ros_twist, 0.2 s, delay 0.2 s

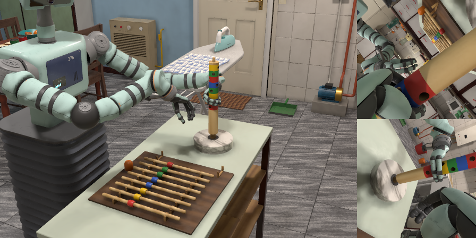R 527 144 1014, 38 -12 -92, 30 95 0, 22, tips 13 22 104, 18 57 106, 3 57 105. L 588 311 1024, 82 -55 -17, 54 84 -10, 0, tips 11 -34 100, 16 -46 102, 3 -43 101. Base. Camera 1142 -1078 1657, -42 80 -42, 89 46 -2

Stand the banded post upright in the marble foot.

right_twist: {linear: {x: -0.070, y: -0.103, z: -0.147}, angular: {x: -0.11, y: -0.50, z: 0.35}}
right_gripper: {position: 0.022}
right_thumb: {thumb_x: 0.000, thumb_y: 0.000, thumb_z: 0.000}
right_index: {index_x: 0.000, index_y: 0.000, index_z: 0.000}
right_middle: {middle_x: 0.000, middle_y: 0.000, middle_z: 0.000}
left_twist: {linear: {x: 0.002, y: 0.002, z: -0.046}, angular: {x: 0.00, y: 0.00, z: 0.00}}
left_gripper: {position: 0.000}
left_thumb: {thumb_x: 0.006, thumb_y: 0.005, thumb_z: 0.002}
left_index: {index_x: 0.000, index_y: 0.000, index_z: 0.000}
left_middle: {middle_x: 0.000, middle_y: 0.008, middle_z: -0.009}
cmd_vel: {linear: {x: 0.000, y: 0.000}, angular: {z: 0.00}}
